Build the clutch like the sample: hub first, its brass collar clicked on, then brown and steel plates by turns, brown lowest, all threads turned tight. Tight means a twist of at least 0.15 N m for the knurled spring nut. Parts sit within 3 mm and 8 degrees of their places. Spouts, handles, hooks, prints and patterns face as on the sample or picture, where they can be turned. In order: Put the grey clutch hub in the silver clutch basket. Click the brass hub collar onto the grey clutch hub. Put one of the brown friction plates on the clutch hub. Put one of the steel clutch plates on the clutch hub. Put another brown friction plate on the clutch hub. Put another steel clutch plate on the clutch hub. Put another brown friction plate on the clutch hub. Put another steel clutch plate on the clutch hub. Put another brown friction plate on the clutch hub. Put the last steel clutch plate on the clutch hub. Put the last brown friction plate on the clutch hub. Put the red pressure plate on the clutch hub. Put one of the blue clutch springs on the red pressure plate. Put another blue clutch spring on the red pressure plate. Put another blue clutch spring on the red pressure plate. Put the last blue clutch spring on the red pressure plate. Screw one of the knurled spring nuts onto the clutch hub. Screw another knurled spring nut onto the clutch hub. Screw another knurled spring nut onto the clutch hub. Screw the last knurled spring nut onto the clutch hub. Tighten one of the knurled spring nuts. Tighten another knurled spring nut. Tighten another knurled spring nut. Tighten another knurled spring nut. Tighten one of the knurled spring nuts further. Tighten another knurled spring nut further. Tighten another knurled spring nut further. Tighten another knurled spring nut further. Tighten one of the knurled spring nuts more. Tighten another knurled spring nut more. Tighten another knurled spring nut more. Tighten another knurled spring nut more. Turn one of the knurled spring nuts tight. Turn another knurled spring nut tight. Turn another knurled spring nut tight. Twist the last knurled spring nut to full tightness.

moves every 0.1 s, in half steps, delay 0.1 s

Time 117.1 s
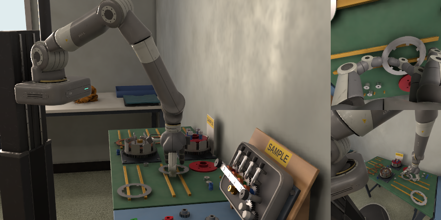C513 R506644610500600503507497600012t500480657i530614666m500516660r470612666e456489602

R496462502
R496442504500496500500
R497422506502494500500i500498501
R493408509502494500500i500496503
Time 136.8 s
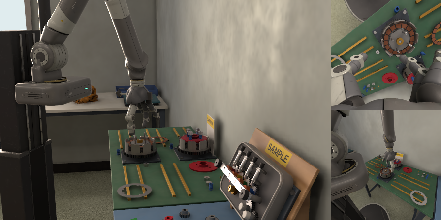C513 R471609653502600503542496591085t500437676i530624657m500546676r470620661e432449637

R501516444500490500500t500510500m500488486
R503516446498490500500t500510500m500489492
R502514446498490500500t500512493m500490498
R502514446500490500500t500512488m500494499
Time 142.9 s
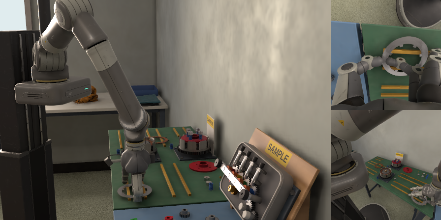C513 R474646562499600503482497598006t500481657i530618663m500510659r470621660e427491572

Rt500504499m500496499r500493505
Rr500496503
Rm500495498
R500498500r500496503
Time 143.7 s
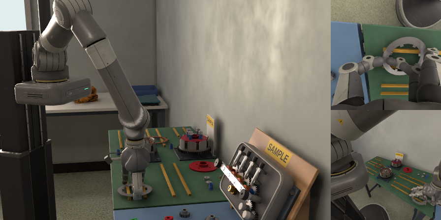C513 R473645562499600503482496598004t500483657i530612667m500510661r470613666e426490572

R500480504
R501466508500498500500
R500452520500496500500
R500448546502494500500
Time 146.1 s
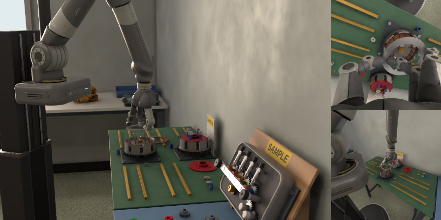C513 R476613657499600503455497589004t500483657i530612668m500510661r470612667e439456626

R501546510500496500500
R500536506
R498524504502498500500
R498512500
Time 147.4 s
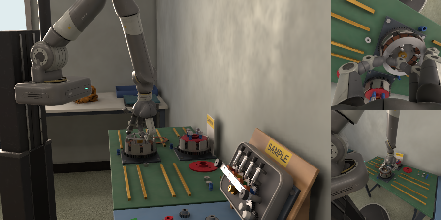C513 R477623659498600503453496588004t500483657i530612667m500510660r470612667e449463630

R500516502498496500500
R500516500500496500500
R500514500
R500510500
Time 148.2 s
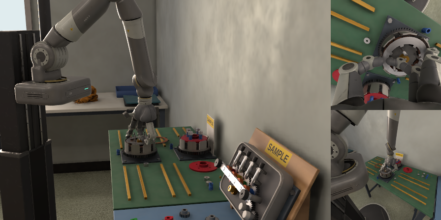C513 R477628659498600503450497587004t500483657i530612667m500510660r470613666e452466632

Rt500501500m500500501
Rt500498500m500502500
Rt500496500i500499501m500503499
Rt500495500m500504499
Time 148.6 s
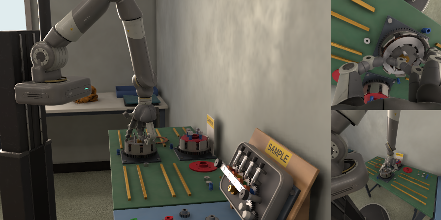C513 R477628659498600503450497587005t500483657i530613667m500511661r470613666e452466632

Rt500493500i500503498m500510499r500503498
Rt500496500i500508494m500511499r500507495
Ri500509493r500508494
Rm500502500r500508493
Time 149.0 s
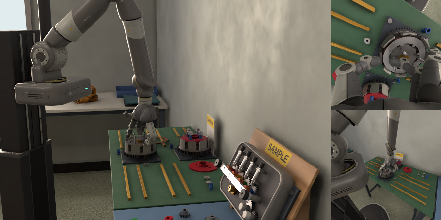C513 R477628659498600503450497587020t500476657i530616665m500520660r470616664e452466633

R500500500t500500501i500505495
Ri500504496
hold
Rr500501499
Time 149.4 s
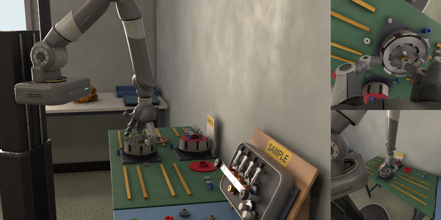C513 R477628659498600502450497587023t500476658i530622659m500522660r470623658e452466633

hold
hold
R500492500502500500500
R500480500504500502500
R500468498506500503500
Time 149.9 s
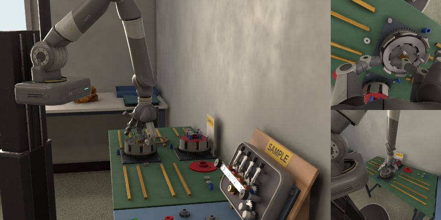C513 R477627659498600503450497587023t500476658i530624657m500522660r470624657e452466632

R500462498508500503500
R500466500508500503500
R498476504506502505500t500495500m500504501
R499486506506504505500t500487501m500513501
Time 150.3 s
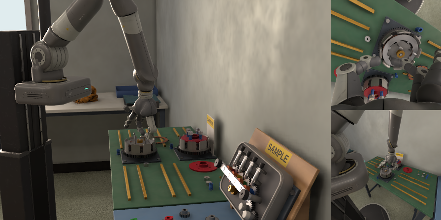C513 R476620659496600508450491586023t500476658i530624657m500522660r470624657e446463622

R499494508506506503500t500484507m500521513
R497496510504508502500t500477517m500524517
R495496510502508500500t500477516m500517513
R495496512500506500500m500512506
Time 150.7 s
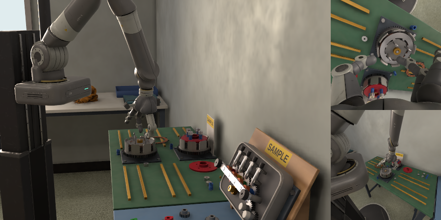C513 R476618661494599512454486588060t500460666i530624657m500543672r470624657e444463618

R495498512500506500500t500492503
R495498510500508500500
R495496510500506500500t500499499
R495496510500506500500
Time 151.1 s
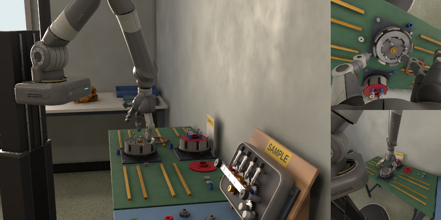C513 R475617664495599513459486590089t500443676i530624657m500555678r470624657e444462621

R495496510500506500500
R495496512500506500500
R495496512500508500500
R495496510500508500500
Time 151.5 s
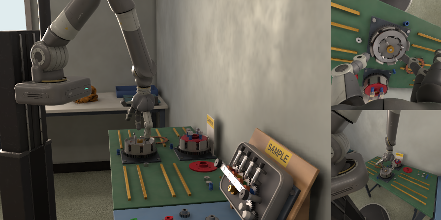C513 R474616666495599513464486592089t500442676i530624657m500555678r470624657e444461623

R495496510500506500500
R495496512502506500500
R495496512502506500500
R495498510500506500500
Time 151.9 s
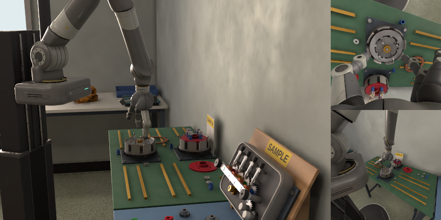C513 R473615669496599513469486594089t500442676i530624657m500555678r470624657e443459626

R495498510500506500500
R495496512500508500500
R495496510500508500500
R495496510500506500500
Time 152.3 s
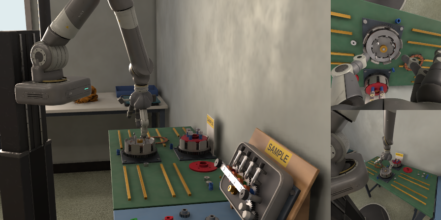C513 R472614671497599513474486596089t500442676i530624657m500555678r470624657e443458628

R495496510500506500500
R495496510500506500500
R495496512500506500500
R495496512500506500500
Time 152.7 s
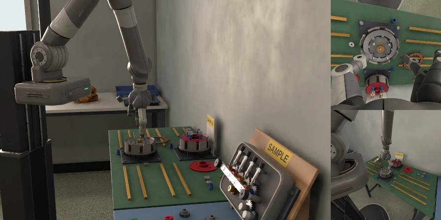C513 R471614674498599513479486597089t500442676i530624657m500555678r470624657e442457631

R495496510500506500500
R497498510500506500500
R497498508500506500500
hold
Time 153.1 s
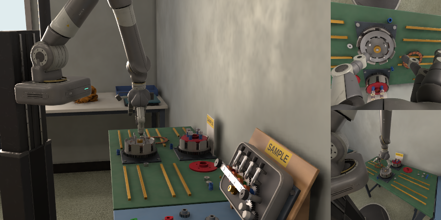C513 R470613676498599513483486598089t500442676i530624657m500555678r470624657e441456634

hold
R500500500
hold
hold
R500508500
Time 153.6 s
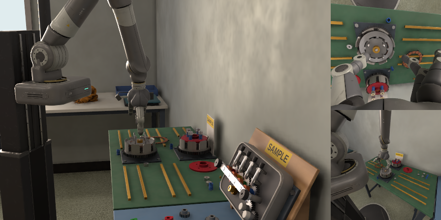C513 R469613677498599513485486598089t500442676i530624657m500555678r470624657e441456634

R500518500
R500526500
R500530500
R500530500
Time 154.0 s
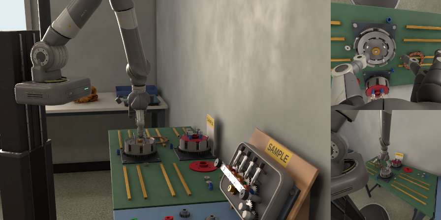C513 R469617677498599513485486598089t500442676i530624657m500555678r470624657e444458636

R500528500
R500522500
R500516500
R500510498500500500500
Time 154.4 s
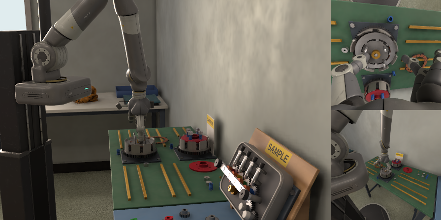C513 R470623677498599513485486598089t500442676i530624657m500555678r470624657e449462639

R500506498
R500504496
R500504496
R501502494
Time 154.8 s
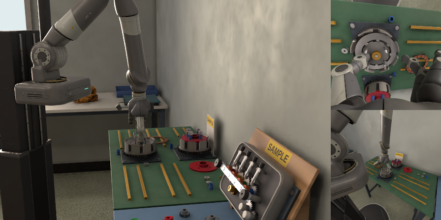C513 R469624677498599513485487598088t500443676i530624657m500555678r470624657e450462640

R501502492
R501502492
R500502494t500498500
R500494496t500498500
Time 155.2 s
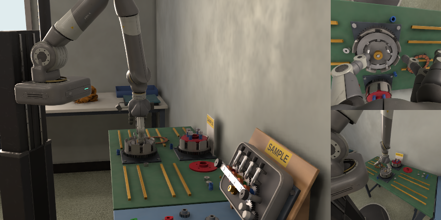C513 R470624675498599513485487598089t500443676i530624657m500555678r470624657e450463639

R500484498t500499500
R500480500
R498484500
R500490500
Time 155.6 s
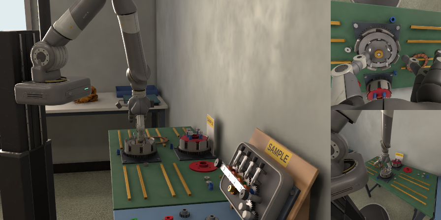C513 R470621675498599513485486598090t500442676i530624657m500555678r470624657e448461637

hold
R500500500
hold
hold
hold
